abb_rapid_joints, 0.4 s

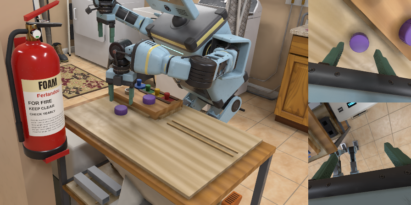R joints 155 59 -86 120 -61 108 -114, 394 -271 1016, 0 0 -100, 0 -100 0, 110. L joints 130 32 -87 95 95 -96 -78, 545 143 875, 0 0 -100, -62 78 0, 71. Torso joints 282. Base. Camera 1115 1125 1415, -54 -72 -44, -81 58 5
T_ROB_R: MoveAbsJ [154.8,59.4,-85.5,119.9,-60.6,107.7,-114.2], vmax, fine, tool0;
T_ROB_R: g_MoveTo 110.0;
T_ROB_L: MoveAbsJ [130.3,31.8,-86.5,94.8,95.1,-95.9,-78.2], vmax, fine, tool0;
T_ROB_L: g_MoveTo 71.5;
Set_torso [282.3];
Set_base [0.0,0.0,0.0];

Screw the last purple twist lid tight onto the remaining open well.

T_ROB_L: MoveAbsJ [127.6,31.9,-87.5,95.6,92.6,-93.7,-77.8], vmax, fine, tool0;
Set_base [-0.1,0.2,0.0];
